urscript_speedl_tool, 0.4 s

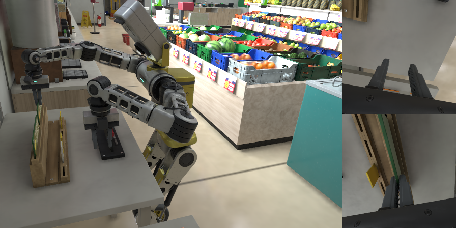R -582 506 1195, 0 100 0, -94 0 -35, 4. L -213 504 847, 0 100 0, 94 0 35, 38. Base. Camera 677, 2 41 91, 100 -5 0

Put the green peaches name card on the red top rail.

speedl(in_tool([0.018, -0.035, -0.109, 0.00, 0.00, 0.00]), a=5) # right
rq_move(254) # right
speedl(in_tool([0.000, 0.000, 0.000, 0.00, 0.00, 0.00]), a=5) # left
rq_move(167) # left
set_base([0.000, 0.000, 0.000])
